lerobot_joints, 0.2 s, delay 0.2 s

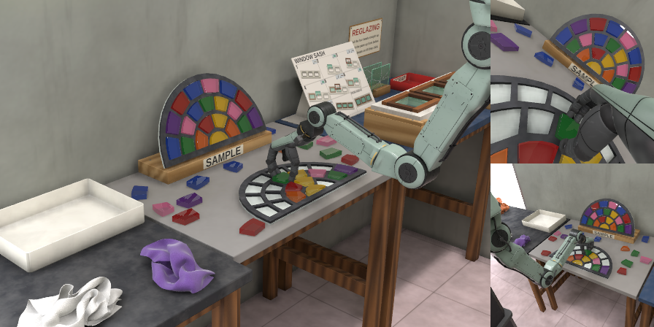R joints 12 18 91 1 -71 -2, 692 -109 33, 1 -1 -100, 98 -18 1, 43, tips 19 24 149, 31 86 150, 8 86 150, -13 51 67. Torso joints 646. Base. Camera -263 1706 927, 48 -79 -39, -85 -52 1
{"j1.pos": 12.0, "j2.pos": 17.8, "j3.pos": 91.3, "j4.pos": 0.6, "j5.pos": -71.3, "j6.pos": -1.5, "grip.pos": 37, "thumb_x.pos": 19.3, "thumb_y.pos": 23.8, "thumb_z.pos": 148.8, "index_x.pos": 31.0, "index_y.pos": 85.7, "index_z.pos": 150.1, "middle_x.pos": 8.3, "middle_y.pos": 85.9, "middle_z.pos": 149.8, "ring_x.pos": -13.4, "ring_y.pos": 51.2, "ring_z.pos": 67.3, "t1.pos": 646.2, "forward.pos": 0.0, "left.pos": 0.0, "turn_left.pos": 0.0}

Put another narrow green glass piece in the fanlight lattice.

{"j1.pos": 12.0, "j2.pos": 18.0, "j3.pos": 92.8, "j4.pos": 0.6, "j5.pos": -72.9, "j6.pos": -1.5, "grip.pos": 40, "thumb_x.pos": 19.3, "thumb_y.pos": 22.0, "thumb_z.pos": 148.8, "index_x.pos": 31.3, "index_y.pos": 88.3, "index_z.pos": 150.3, "middle_x.pos": 8.4, "middle_y.pos": 88.4, "middle_z.pos": 150.1, "ring_x.pos": -13.4, "ring_y.pos": 49.9, "ring_z.pos": 67.3, "t1.pos": 646.3, "forward.pos": -0.1, "left.pos": 0.0, "turn_left.pos": 0.0}
